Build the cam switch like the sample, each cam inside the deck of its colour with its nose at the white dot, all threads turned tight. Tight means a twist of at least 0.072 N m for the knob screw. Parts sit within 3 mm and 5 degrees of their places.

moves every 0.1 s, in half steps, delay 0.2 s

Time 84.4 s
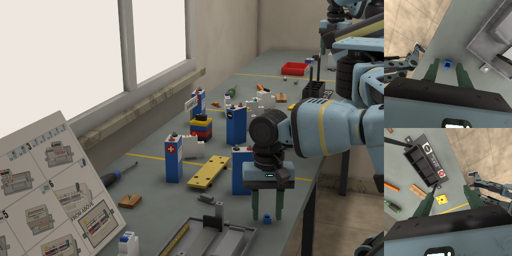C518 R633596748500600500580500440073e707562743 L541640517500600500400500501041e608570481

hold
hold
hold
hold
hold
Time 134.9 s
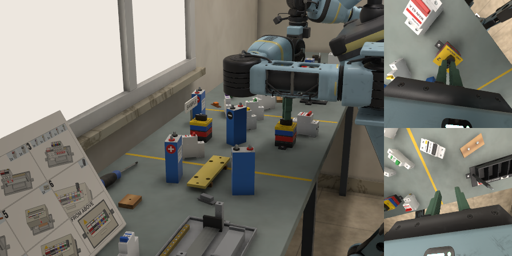C518 R593596728500600500545500589033e665564743 L572622639500600500503500400008e531570573

L502500499499612498500
L502500499497612499500
L502498499498612501500
L502498499500612500500
L502498499499612498500
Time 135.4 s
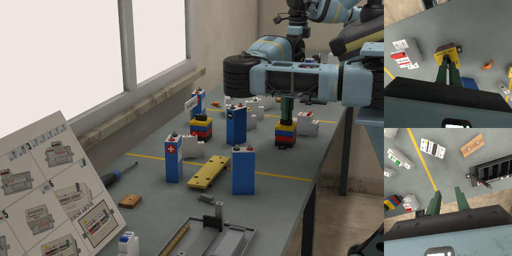C518 R593596728500600500545500589033e665564743 L572622639500600500421500438008e531571573

L502498499497612499500
L502498499498614501500e501494502
L502498499500612500500
L502498499499612498500
L502498499497612499500
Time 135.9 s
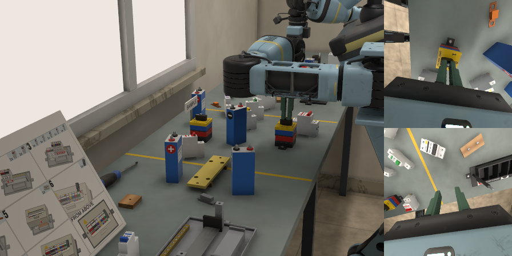C518 R593596728500600500545500589033e665564743 L572622639500600500407500537008e531571574

L502498499497612499500
L502498499499612498500
L502498499499612498500
L502498499500612500500
L502498499498612501500
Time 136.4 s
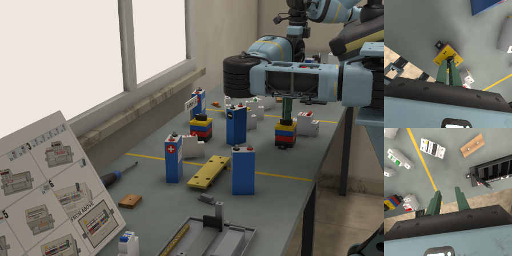C518 R593596728500600500545500589033e665564743 L572622639500600500495500600008e531571573

L502498499498612501500
L502498499497612499500
L502498499497612499500
L502498499498610501500
L501498497500596500510
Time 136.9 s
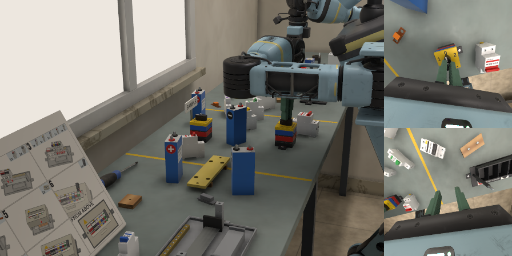C518 R593596728500600500545500589033e665564743 L572622639500600500577500563008e531571574

L501498497500520500507
L501498497500436500500
L500500500500396500500e501494502
L500502500500388500500
L500500500500388500500
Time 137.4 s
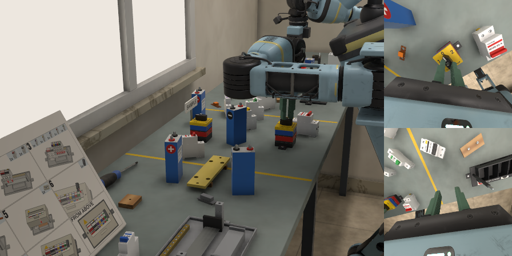C518 R593596727500600500545500589033e665564743 L573622639500600500592500540015e531571573

L500500500502388499500
L500500500502388499500
L500500500500386500500
L500500500500388500500e501492502
L500500500501388502500
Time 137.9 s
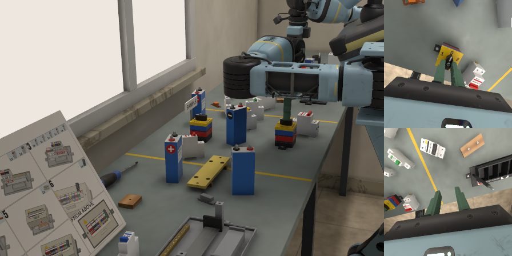C518 R593596728500600500545500589033e665564743 L573622639500600500523500597015e531571573

L500500500501388502500
L500500500502388499500
L500500500502388499500
L500500500502388499500
L501500502501390502500
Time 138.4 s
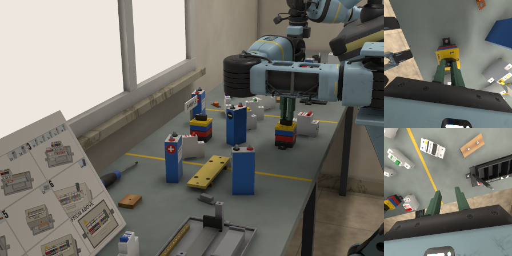C518 R593596728500600500545500589033e665564743 L573622639500600500427500569015e531570574

L500500500500390500500e501494502
L500500500500388500500
L498500501502386499500
L500500500501388502500
L500500500501388502500
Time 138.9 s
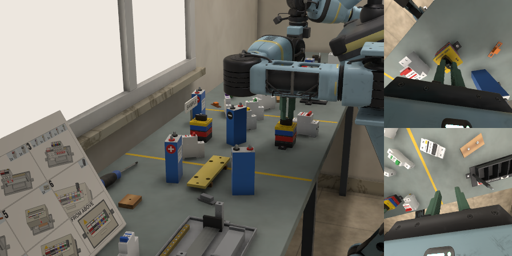C518 R593596728500600500545500589033e665564743 L573622639500600500407500463015e531570574

L500498500500388500500
L500500500502396499500
L500500500500434500500e500494500
L500500500500476500500
hold
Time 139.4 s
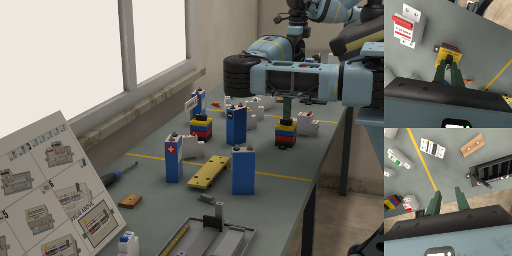C518 R593596728500600500545500589033e665564743 L573622639500600500479500402015e531570573

L500500500500500500500
L500500500500508500485
L500500500500546500500
L500500500500588500500
L500500500498608501500
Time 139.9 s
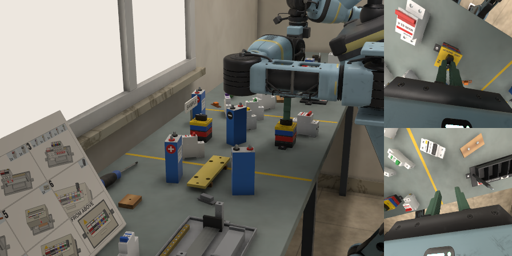C518 R593596728500600500545500589033e665564743 L572622639500600500478500403009e531570573

L500500500498612501500
L500500500500612500500
L500500500499612498500
L500500500499612498500
L502500499500612500500
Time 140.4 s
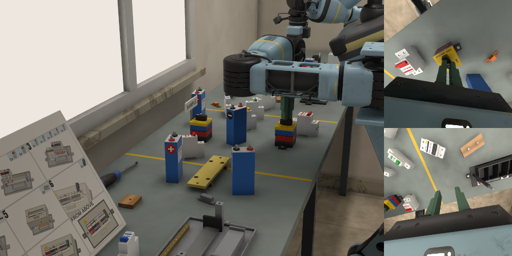C518 R593596728500600500545500589033e665564743 L572622639500600500406500465008e531570573

L502500499500612500500
L502500499498612501500
L502500499497614499500
L502500499497614499500
L502500499499612498500
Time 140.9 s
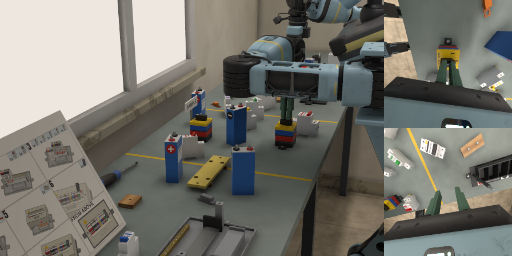C518 R593596728500600500545500589033e665564743 L572622639499600500422499563008e531571573

L502500499499612498500
L502500499498612501500
L504500498498612501500
L504500498497612499500
L504500498497614499500
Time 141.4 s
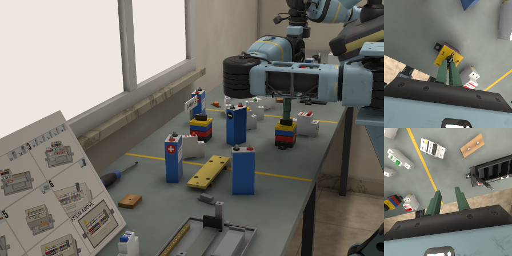C518 R593596728500600500545500589033e665564743 L572622639499600500515500599008e531571573

L504500498497614499500
L504500498497612499500
L503500497497612499500
L501500497498598501510
L501500497500520500506
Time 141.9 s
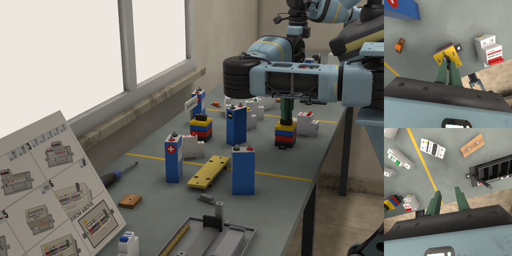C518 R593596728500600500545500589033e665564743 L572622639500600500593500537008e531571574

L501500497500436500500e500494500
L500500500500396500500
L501500502500390500500
L500500500500388500500
L500500500502386499500
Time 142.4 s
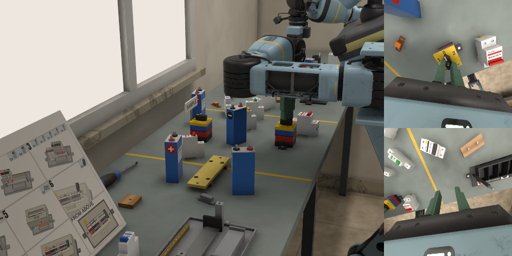C518 R593596727500600500545500589033e665564743 L572622639500600500587500549014e531571573

L500500500502388499500
L500500500500388500500e501494502
L500500500500388500500
L500500500502388499500
L500500500503388501500
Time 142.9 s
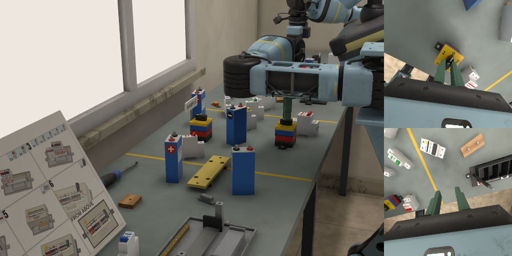C518 R593596728500600500545500589033e665564743 L573622639500600499491501600014e531571574

L500500500501390502500
L500500500500388500500
L500500500502386499500
L500500500502388499500e499492498
L500500500500388500500
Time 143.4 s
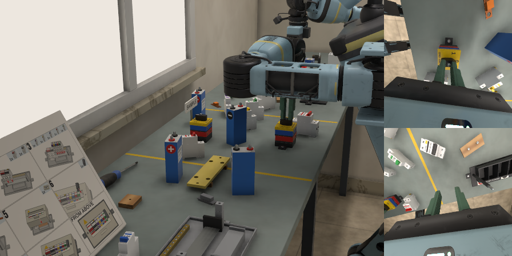C518 R593596728500600500545500589033e665564743 L573622639500600500410500543014e531571574

L500500500500388500500
L500500500500388500500
L500500500501388502500
L500500500501388502500
L500500500502388499500
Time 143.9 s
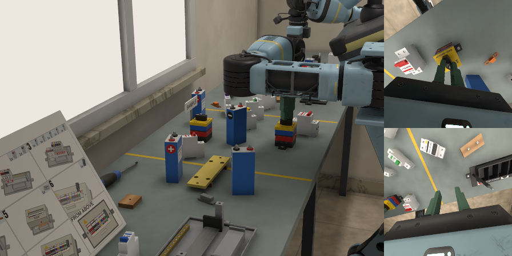C518 R593596728500600500545500589033e665564743 L572622639500600500417500444014e531570574

L500500500502388499500
L500500500500388500500e501492502
L500498500500396500500
L500498500500434500500
L500500500500476500500
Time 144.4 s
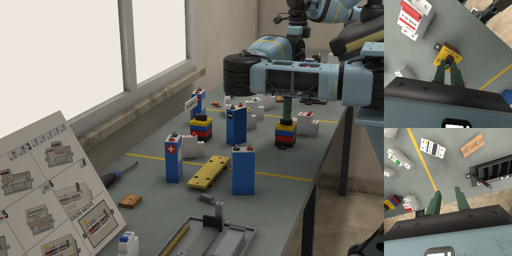C518 R593596728500600500545500589033e665564743 L573622639500600500495500400014e531570574

hold
hold
L500500500500546500486
L500500500500592500500
L499500498500610500500
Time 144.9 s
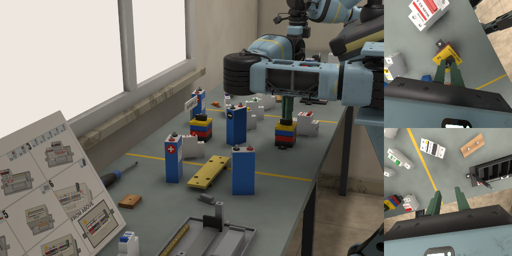C518 R593596728500600500545500589033e665564743 L573622639500600500521500402014e531569574

L499500498498612501500
L500500500498612501500
L500500500500610500500
L500500500500612500500
L500500500500612500500
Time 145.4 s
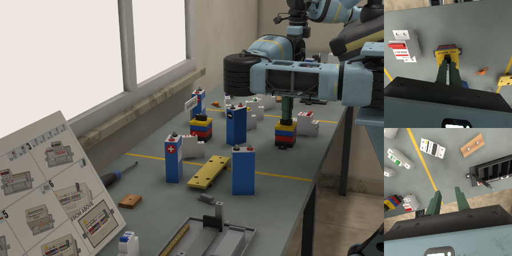C518 R593596728500600500545500589033e665564743 L572622639500600500435500424008e531570574

L500500500497612499500
L500500500497614499500
L502500499500612500500
L503500501500612500500
L503500501497612499500
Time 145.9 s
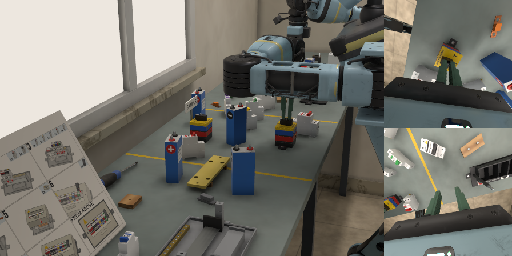C518 R593596728500600500545500589033e665564743 L572622639500600499401500517008e531570574

L503500501497612499500
L502500499499612498500
L502500499499612498500
L504500498499612498500
L504500498497612499500
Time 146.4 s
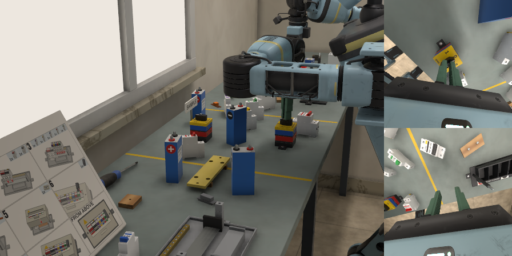C518 R593596728500600500545500589033e665564743 L572622639500600500474500597008e531571574

L504500498497612499500
L504500498497612499500
L504500498497612499500
L504500498497614499500
L503500497497614499500
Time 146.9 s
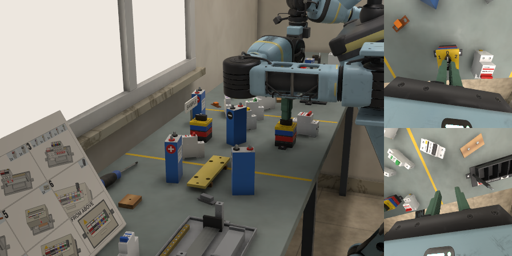C518 R593596728500600500545500589033e665564743 L572622639500600500570500572008e531571574

L503500497499598498510
L503500497500520500507
L501500497500436500500e500492500
L500500500500396500500
L498500501500388500500
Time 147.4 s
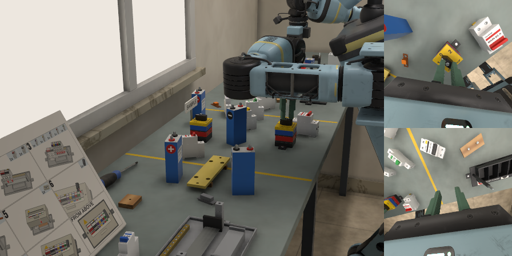C518 R593596728500600500545500589033e665564743 L573622639500600500599500514016e531572573

L500500500500388500500
L500500500500390500500
L500500500502388499500
L500500500503388501500
L500500500500388500500e500494500
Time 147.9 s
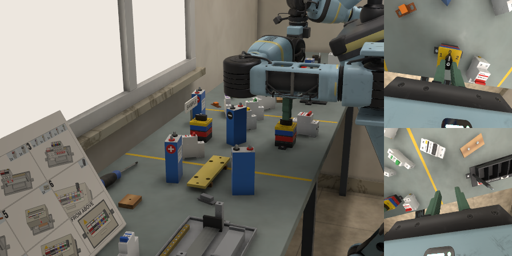C518 R593596728500600500545500589033e665564743 L573622639500600499542501591015e531571574

L500500500500388500500
L500500500500388500500
L500500500503388501500
L500500500503388501500
L500500500500388500500
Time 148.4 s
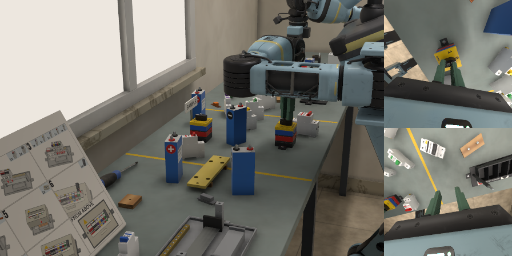C518 R593596728500600500545500589033e665564743 L573622639500600499435501576015e531570574

L500500500500388500500
L500500500502388499500e500494500
L500500500502390499500
L500500500500388500500
L500500500500388500500
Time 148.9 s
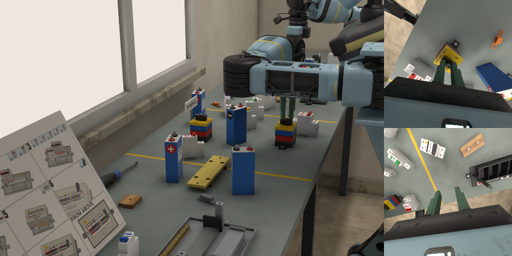C518 R593596728500600500545500589033e665564743 L573622639500600500400500492015e531570573

L500500500501390502500
L500500500501388502500
L500500500500388500500
L500500500502388499500e500494500
L500500500502396499500
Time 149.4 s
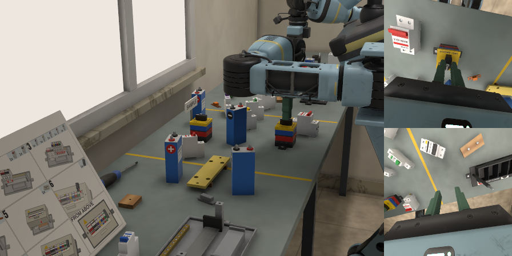C518 R593596728500600500545500589033e665564743 L573622639500600500465500406015e531570574

L500500500500434500500
L500500500
L500500500500496500500
hold
hold
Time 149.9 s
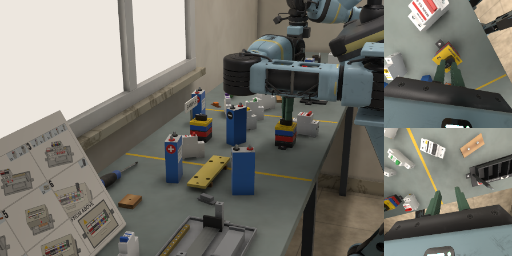C518 R593596728500600500545500589033e665565743 L573622639500600500525500403015e531569573

L500500500500546500485
L500500500498592501500
L500500500498610501500
L502500499500612500500
L500500500500614500500
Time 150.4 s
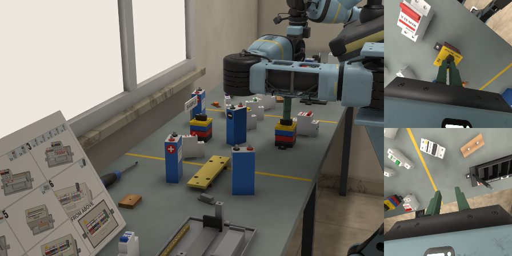C518 R593596728500600500545500589033e665565743 L572622639500600500492500400008e531570574

L500500500497612499500
L500500500497612499500
L502500499500612500500
L502500499500612500500
L502500499500612500500
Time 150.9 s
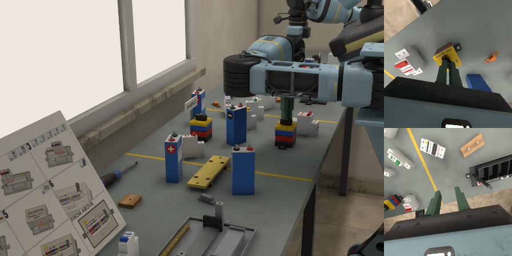C518 R593596728500600500545500589033e665565743 L572622639500600499410500456008e531570574

L502500499497612499500
L502500499497612499500
L502500499499614498500
L502500499499612498500
L502500499500612500500
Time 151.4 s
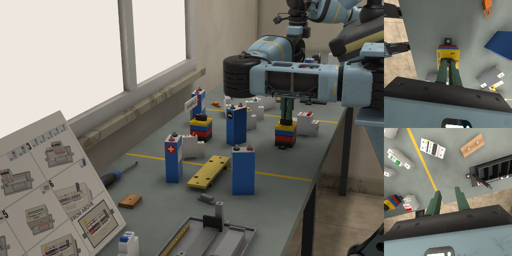C518 R593596728500600500545500589033e665565743 L572622639500600500423500563008e531571574

L502500499498612501500
L502500499497612499500
L502500499497612499500
L502500499497612499500
L502500499498612501500e500494500
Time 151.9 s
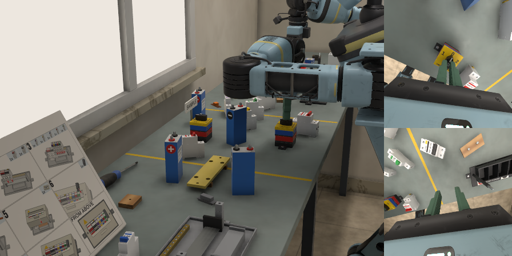C518 R593596728500600500545500589033e665565743 L572622639500600500505500600008e531571574

L502500499498612501500
L502500499497612499500
L501500497497612499500
L501500497499598498510
L501500497500522500507
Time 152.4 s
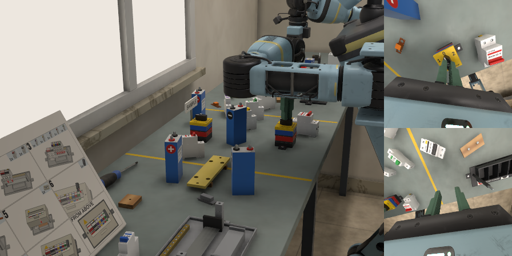C518 R593596728500600500545500589033e665564743 L572622639500600500593500537008e531571574

L502500499500438500500
L500500500500396500500
L500500500500388500500
L500500500500386500500e500494500
L500500500500388500500
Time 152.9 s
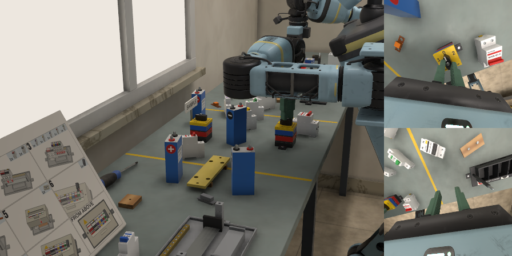C518 R593596728500600500545500589033e665564743 L573622639500600500582500558015e531571574

L500500500501388502500
L500500500503388501500
L500500500502388499500
L500500500502388499500
L500500500500388500500
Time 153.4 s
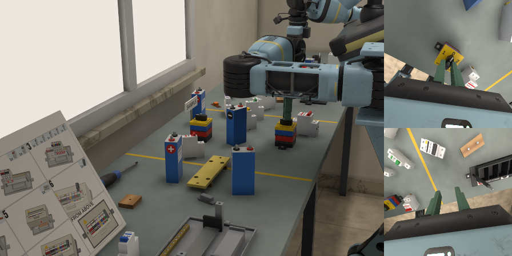C518 R593596728500600500545500589033e665564743 L573622639500600500491500600015e531571574

L500500500500388500500e500492500
L500500500500388500500
L500498500501388502500
L500500500503388501500
L500500500502388499500
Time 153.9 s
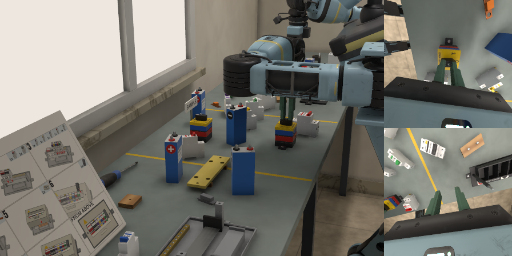C518 R593596728500600500545500589033e665564743 L573622639500600500415500552015e531570574

L500500500502388499500
L500500500500388500500
L500500500500390500500
L500500500500388500500e501492502
L500500500500388500500
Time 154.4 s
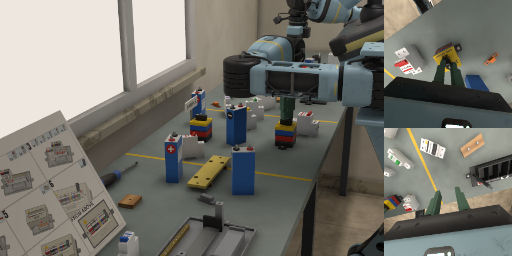C518 R593596728500600500545500589033e665564743 L573622639500600500417500444015e531571573

L500500500501388502500
L500500500501388502500
L500500500500394500500
L500500500502434499500
hold
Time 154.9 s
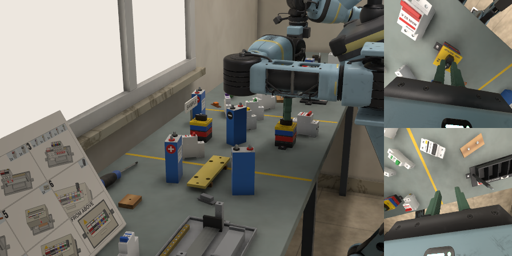C518 R593596728500600500545500589033e665564743 L573622639500600500496500400015e531570574

L500500500500496500500
hold
hold
hold
L500500500500504500486
L500500500500514500500
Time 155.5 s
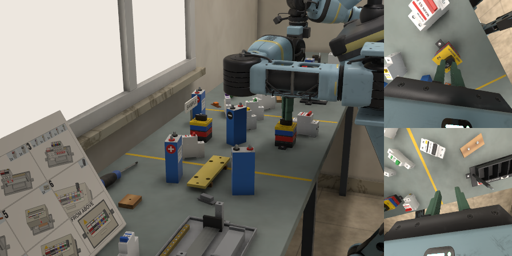C518 R593596728500600500545500589033e665564743 L573622639500600500525500403015e531570573

L500500500500528500500
L499500498500546500500
L499500498500564500500
L499500498498584501500
L500500500498600501500
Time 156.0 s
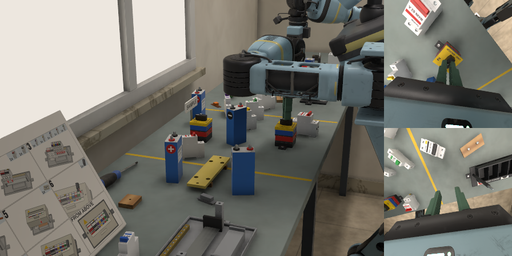C518 R593596728500600500545500589033e665564743 L572622639500600500505500400008e531570573

L500500500498606501500
L500500500497606499500
L500500500497606499500
L500500500500608500500
L500500500500608500500
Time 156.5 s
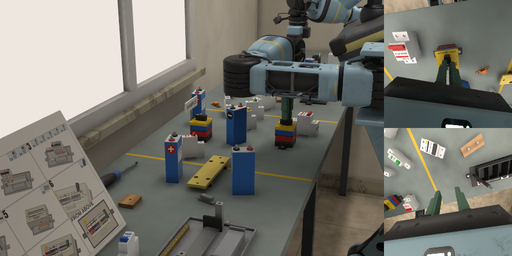C518 R593596728500600500545500589033e665564743 L572622639500600500426500433008e531570574

L502500499500604500500
L502500499500578500500
L502500499500552500500
L502500499499538498500
L502500499499536498500
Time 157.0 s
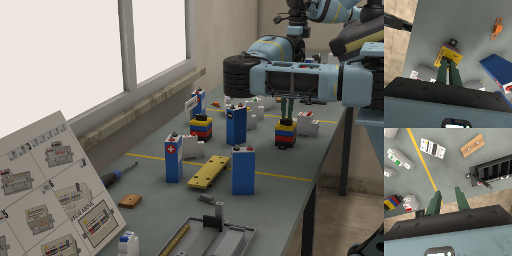C518 R593596728500600500545500589033e665564743 L572622639500600500401500513008e531571573

L502500499500536500500
L502500499498540501500
L502500499498564501500
L502500499499590498500
L502500499499606498500
